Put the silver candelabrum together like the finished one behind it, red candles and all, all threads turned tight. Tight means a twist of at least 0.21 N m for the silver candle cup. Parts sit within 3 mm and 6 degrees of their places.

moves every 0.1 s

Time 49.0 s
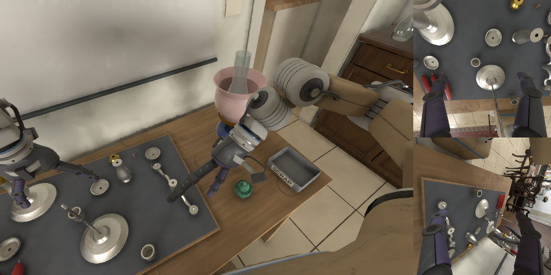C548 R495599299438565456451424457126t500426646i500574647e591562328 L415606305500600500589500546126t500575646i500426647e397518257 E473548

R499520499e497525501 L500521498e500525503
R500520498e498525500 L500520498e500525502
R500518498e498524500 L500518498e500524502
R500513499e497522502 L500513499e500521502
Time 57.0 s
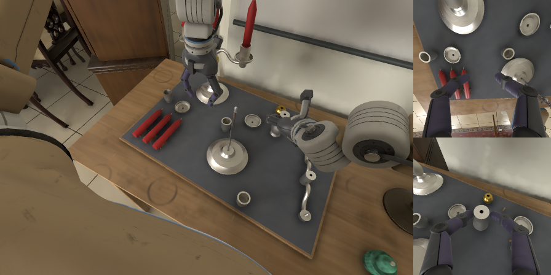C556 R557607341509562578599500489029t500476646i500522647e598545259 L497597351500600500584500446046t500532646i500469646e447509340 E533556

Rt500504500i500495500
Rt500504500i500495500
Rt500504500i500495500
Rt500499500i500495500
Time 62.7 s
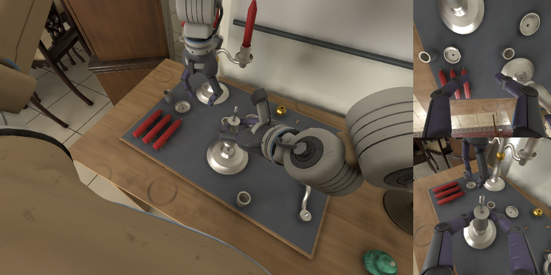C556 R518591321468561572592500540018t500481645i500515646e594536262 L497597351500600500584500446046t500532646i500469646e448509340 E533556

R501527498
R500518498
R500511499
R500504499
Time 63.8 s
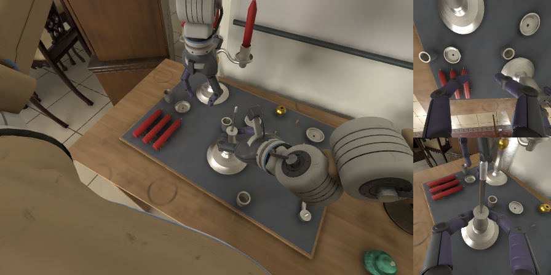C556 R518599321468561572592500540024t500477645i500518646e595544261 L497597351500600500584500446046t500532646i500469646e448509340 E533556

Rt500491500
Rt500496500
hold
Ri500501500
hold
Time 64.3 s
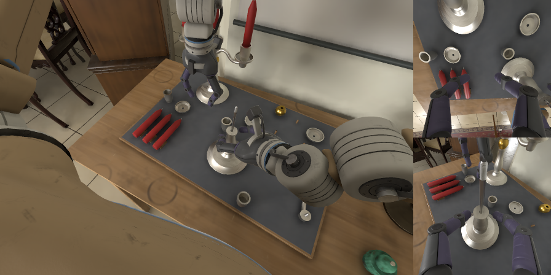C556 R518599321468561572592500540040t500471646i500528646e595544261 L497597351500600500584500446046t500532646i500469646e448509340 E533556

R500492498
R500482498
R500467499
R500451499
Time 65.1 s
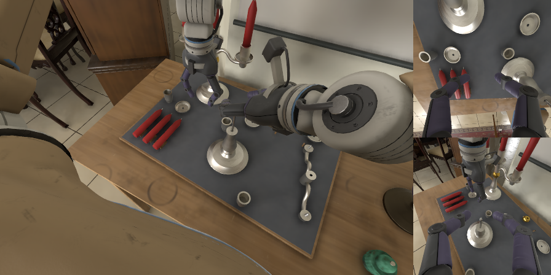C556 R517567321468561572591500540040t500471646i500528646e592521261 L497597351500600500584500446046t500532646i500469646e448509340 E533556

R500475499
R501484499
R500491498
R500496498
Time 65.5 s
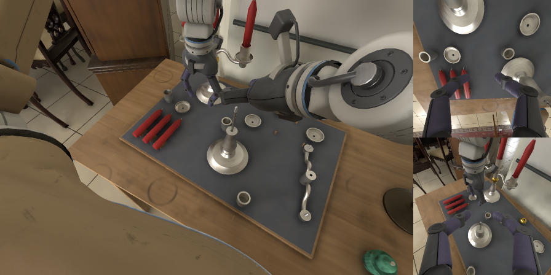C556 R517561320468561572592500540040t500471646i500528646e592516259 L497597351500600500584500446046t500532646i500469646e448509340 E533556

hold
hold
B500504500
B500514500
B500528501
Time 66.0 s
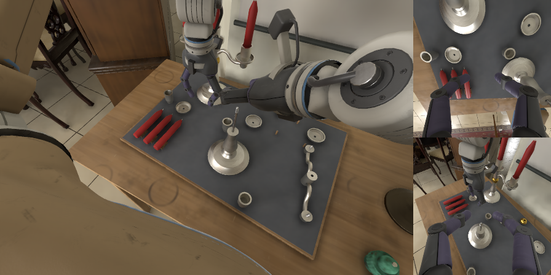C556 R517561321468561572592500540040t500471646i500528646e590516260 L497597352499600500584500446046t500532646i500469646e446509340 E533556

R497499501500500500500 B500541501
B501552502
B501558502
B500558502
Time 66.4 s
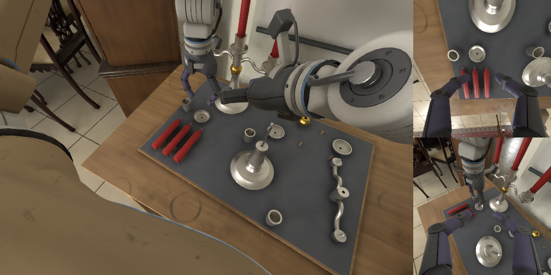C556 R517561321468561572592500540040t500471646i500528646e592516259 L497597352500600500584500446046t500532646i500469646e447509340 E533556

B500555502
B501547502
B501536501
B500521500
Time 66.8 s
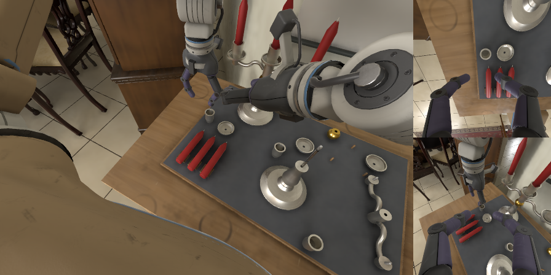C556 R518561320468561572592500540040t500471646i500528646e593516258 L498597351500600500584500446046t500532646i500469646e449509339 E533556

hold
hold
hold
hold
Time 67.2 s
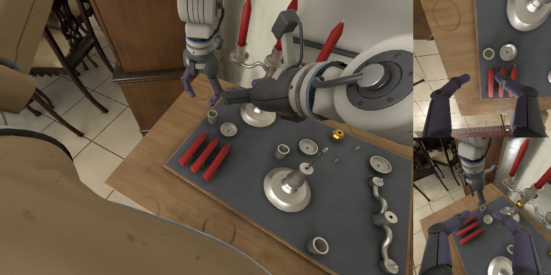C556 R518561321468561573592500540040t500471646i500528646e592516259 L497597351500600500584500446046t500532646i500469646e448508340 E533556

hold
hold
hold
R501498497
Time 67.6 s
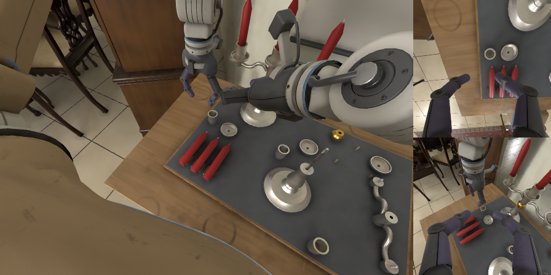C556 R518561321468561572592500540040t500471646i500528646e592516259 L497597351500600500584500446046t500532646i500469646e448509340 E533556

hold
hold
E495499
E473498
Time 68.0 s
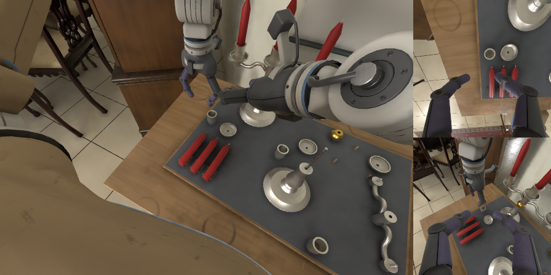C556 R517561321467561572591500541040t500471646i500528646e591516260 L496597351500600500585500447046t500532646i500469646e447509339 E532556

E441496
E410495
E394494
E397494
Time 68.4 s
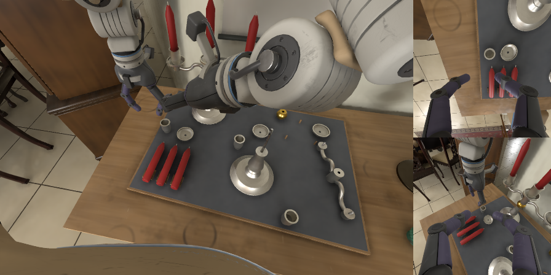C554 R485562320444561556570500571040t500471646i500528646e576516290 L454598341500600500598500480046t500532646i500469646e413509312 E512555

E422495
hold
hold
hold
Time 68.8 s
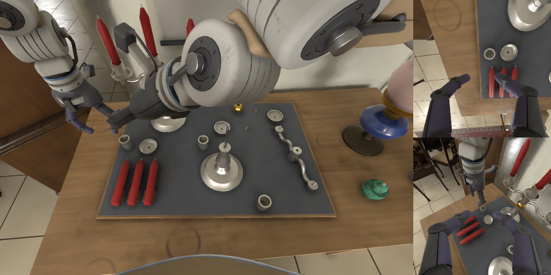C554 R467562315434561543554500584040t500471646i500528646e563516304 L433598329500600500600500501046t500532646i500469646e398509292 E500554

hold
hold
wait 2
R508504505499501500500t500497500i500504500
R516511513498503499500
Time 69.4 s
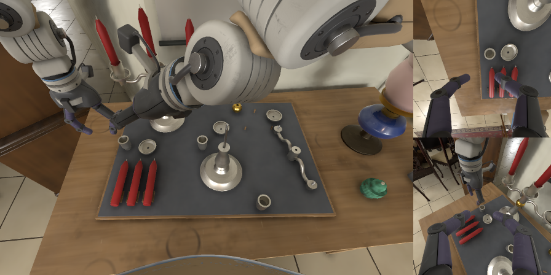C554 R469564316434562543555501584043t500470646i500529646e564517305 L433598329500600500600500502046t500532646i500469646e398509292 E499554

R525518522497506498500i500503500
R531523529496508497500
R535527533494511496500
R536528534493512496500
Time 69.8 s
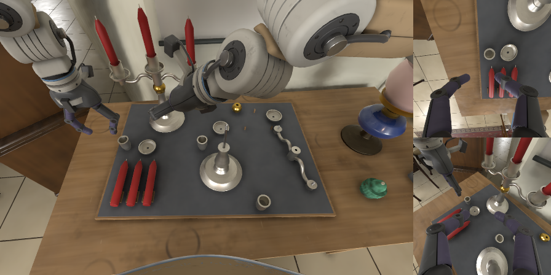C554 R482574329443568546566504575046t500468646i500531646e573523307 L433598329500600500600500502046t500532646i500469646e398509291 E499554

R538529535493514495500
R538529535493516495500
R538529536493517495500
R537529535494517495500
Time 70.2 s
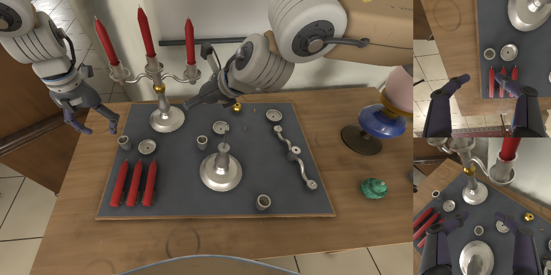C554 R498588346459577549581506558046t500468646i500531646e580529307 L433598329500600500600500502046t500532646i500469646e398509291 E499554

R536528534495517495500
R537528535495517495500
R537528535496516496500
R537529535497515496500
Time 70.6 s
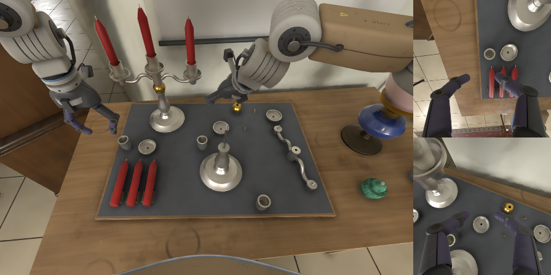C554 R514601361477583551593504536046t500468646i500531646e580534307 L433598328500600500600500502046t500532646i500469646e398509291 E499554

R535527533498513496500
R532524530499511497500
R523517522500508498500
R516512515500505499500
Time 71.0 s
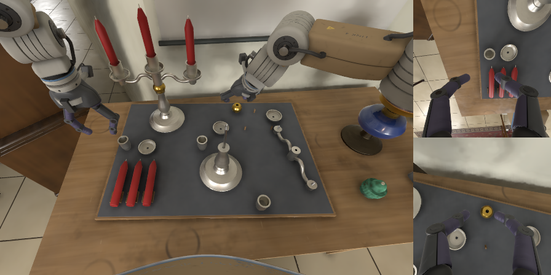C554 R526611373488585551597500522046t500468646i500531646e579539307 L433598328500600500600500502046t500532646i500469646e398509291 E499554

R510507509
R507504505501501500500
hold
R501499500
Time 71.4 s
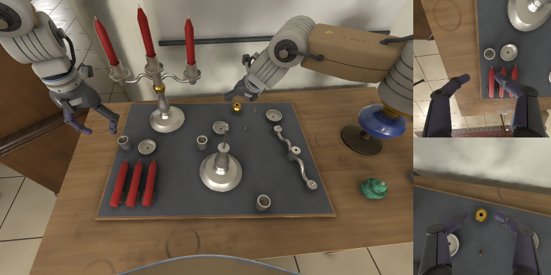C554 R529613376489585552598500521046t500468646i500531646e579541307 L433598328500600500600500502046t500532646i500469646e398509291 E499554

hold
hold
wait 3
R500507498
R500516499
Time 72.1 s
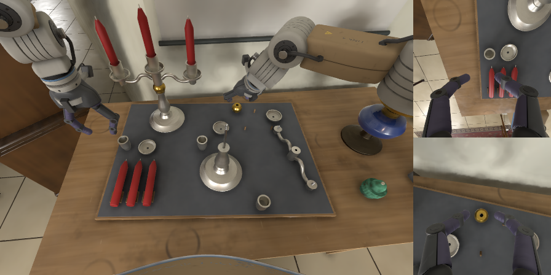C554 R529615376489585552598500521046t500468646i500531646e579541308 L433598328500600500600500502046t500532646i500469646e398509291 E499554

R500520499
R500520499
R501515499
R500510498500500500500
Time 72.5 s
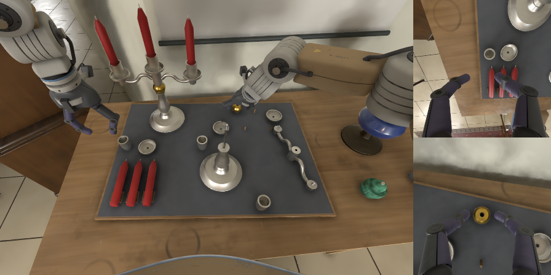C554 R529623376489585552598500521046t500468646i500531646e577546307 L433598328500600500600500502046t500532646i500469646e398509291 E499554

hold
R501501498
hold
hold
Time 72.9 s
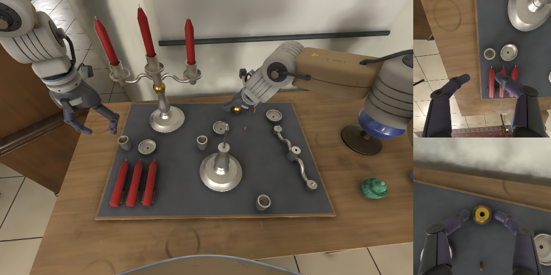C554 R529625376489585552598500521046t500468646i500531646e577547307 L433598328500600500600500502046t500532646i500469646e398509291 E499554

Rt500504500i500495500
hold
Rt500504500
Rt500504500i500495500
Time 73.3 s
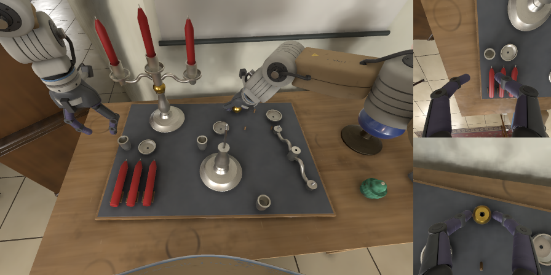C554 R529625376489585552598500521037t500473646i500527646e577547307 L433598328500600500600500502046t500532646i500469646e398509291 E499554

Rt500504500i500495500
Rt500504500
Rt500499500i500499500
Rt500503499i500494498
Rt500506498i500489497
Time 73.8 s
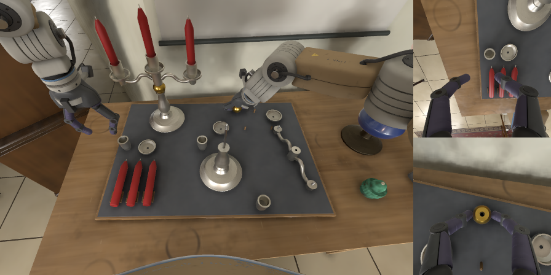C554 R529625376489585552598500521033t500474646i500524647e577547307 L433598328500600500600500502046t500532646i500469646e398509291 E499554

Rt500509498i500487496
R500496499
R500487499t500509498
R500477497
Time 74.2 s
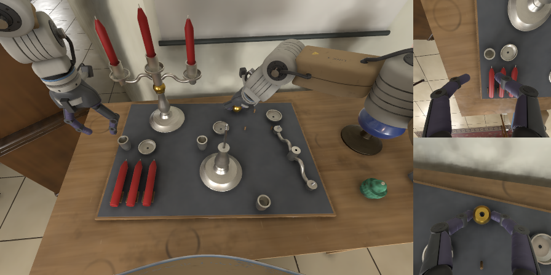C554 R528623376489585552598500521030t500476646i500523646e577546307 L433598328500600500600500502046t500532646i500469646e398509291 E499554

R499465493500497500500
R497456486499493500500i500488497
R495453476498488499500
R491453467498484499500
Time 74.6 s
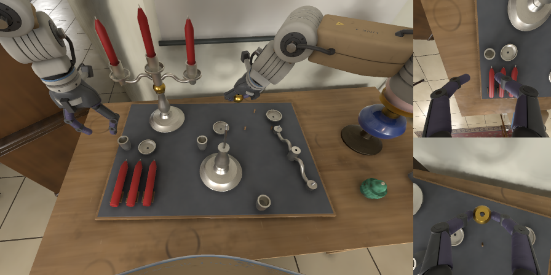C554 R527606371484585550595500530030t500476646i500523646e583536307 L433598328500600500600500502046t500532646i500469646e398509291 E499554

R489455461498482499500
R488458457498480499500
R487460454498478500500e516472492
R487463453499478500500e514472491
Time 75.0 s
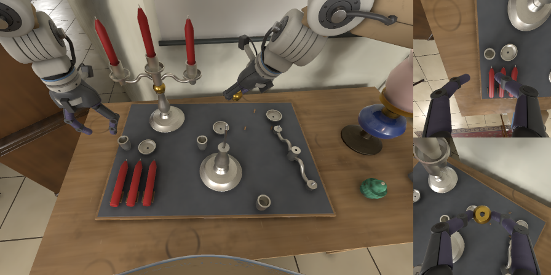C554 R521589353472586542583499556030t500476646i500523647e591525304 L433598328500600500600500502046t500532646i500469646e398509291 E499554

R487465452499479500500
R486466452499480501500
R486469454500482501500e508476490
R488473458500486501500e505476490
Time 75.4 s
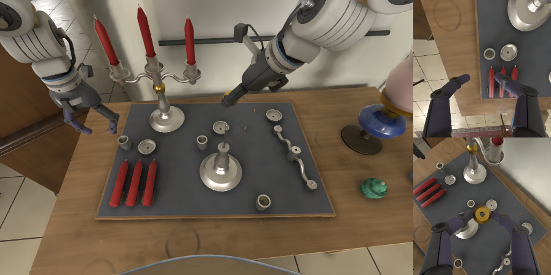C554 R515575333460586533564499577030t500476646i500523647e595514300 L433598328500600500600500502046t500532646i500469646e398509291 E499554

R491480467500491501500e502485494
R493486477500494501500e500492497
R495491485500496501500
R497494490
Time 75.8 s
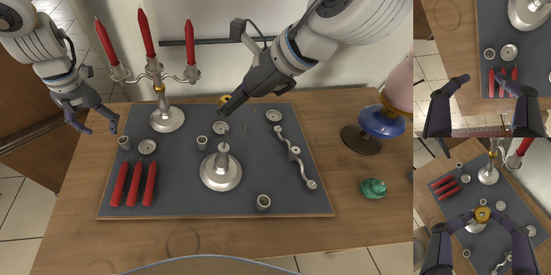C554 R512569323456585530556499583030t500476646i500523647e595509298 L433598329500600500600500502046t500532646i500469646e398509292 E499554

R499496494499499500500
hold
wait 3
R501498499
hold
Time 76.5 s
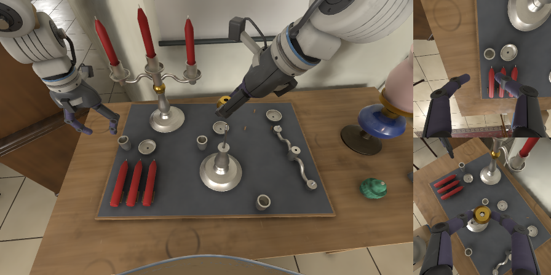C554 R512568322456585529555500584030t500476646i500523647e595509298 L433598329500600500600500502046t500532646i500469646e398509291 E499554

hold
hold
R501500493
R502501487
R502502484
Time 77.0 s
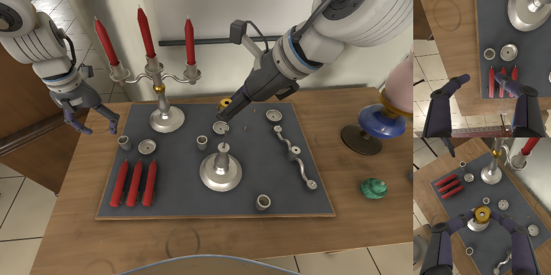C554 R512568319456585529555500583030t500476646i500523647e596509298 L433598329500600500600500502046t500532646i500469646e398509291 E499554

R502502485
R501501489
R501501493
R500502495
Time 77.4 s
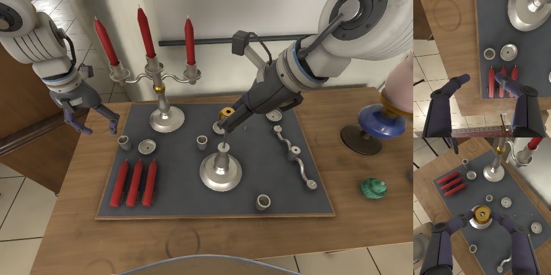C554 R512570315456585529555500583030t500476646i500523647e596508298 L433598329500600500600500502046t500532646i500469646e398509292 E499554

R500502497
R500503499
R501503499
R501504499
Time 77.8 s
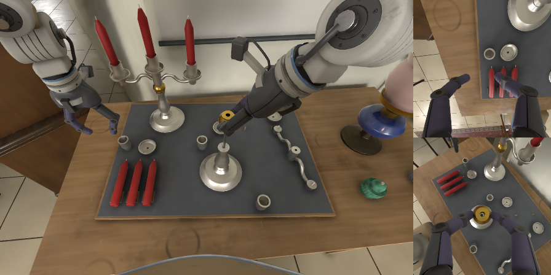C554 R512571315456585529555500584030t500476646i500523647e596509298 L433598329500600500600500502046t500532646i500469646e398509291 E499554

R501504499
hold
hold
R500499498
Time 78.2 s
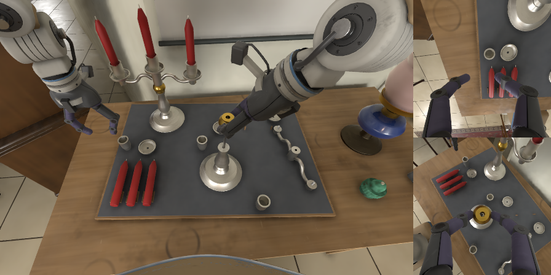C554 R512573315456585529555500584030t500476646i500523647e596510299 L433598329500600500600500502046t500532646i500469646e398509291 E499554

hold
R500500499
R501509499
R501519499
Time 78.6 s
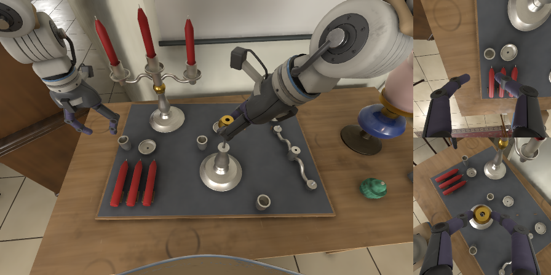C554 R512576315456585529555500583030t500476646i500523647e596511299 L433598329500600500600500502046t500532646i500469646e398509292 E499554

R501528499
R500533498
R500529498
R501521499
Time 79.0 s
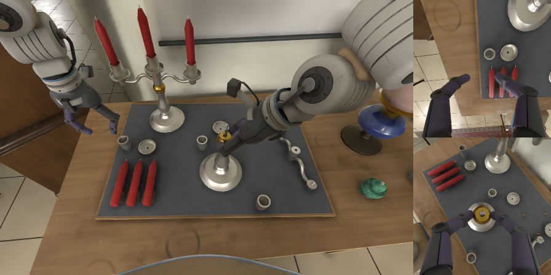C554 R512589315456585529555500584030t500476646i500523647e595521302 L433598329500600500600500502046t500532646i500469646e398509291 E499554

R501513499501500500500
R501508499
R500503499
hold
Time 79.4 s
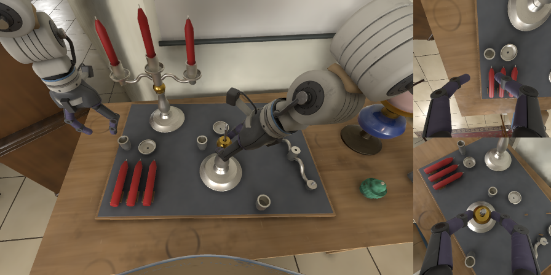C554 R512592315456585529555499584030t500476646i500523647e594524303 L433598329500600500600500502046t500532646i500469646e398509291 E499554

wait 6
Rt500504499i500493498
Rt500501500i500499500
Rt500498500i500502500
Rt500496500i500504500
Rt500492500i500508500
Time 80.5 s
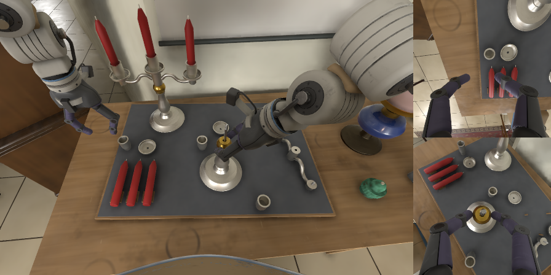C554 R512592315456585529555499584036t500473646i500526647e594524303 L433598329500600500600500502046t500532646i500469646e398509291 E499554

hold
Rt500496500
hold
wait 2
R504499496
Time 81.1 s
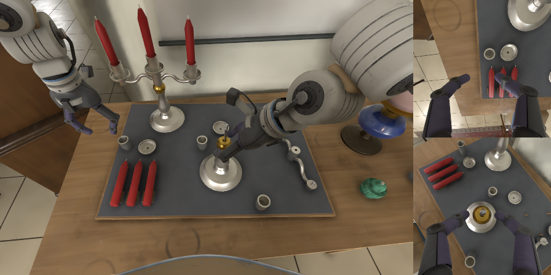C554 R512592315456585529555500584047t500468646i500532647e594524303 L433598329500600500600500502046t500532646i500469646e398509291 E499554

R512499491
R524501490498504500500
R535505495494511499500e525500489
R544510503489522497500e525497488
